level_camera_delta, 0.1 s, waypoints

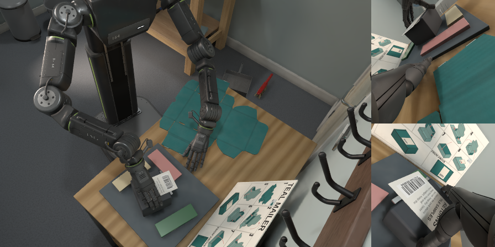R -67 978 377, 0 100 1, 57 1 -82, 81, tips 17 -26 94, 19 117 84, 3 114 90, -11 113 86, -24 98 78. L 110 1062 567, -2 100 -5, 34 6 94, 23, tips 47 -87 62, 21 -118 84, -1 -128 86, -15 -120 84, -33 -102 74. Base. Camera 1868, 6 83 56, 100 -7 0

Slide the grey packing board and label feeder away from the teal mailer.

R495506502500500499499t495504502i499487510m500491505r501496503l500501499 L492501499501503499502t500500501i507496495m514498497r500498497l500501500 B500500500
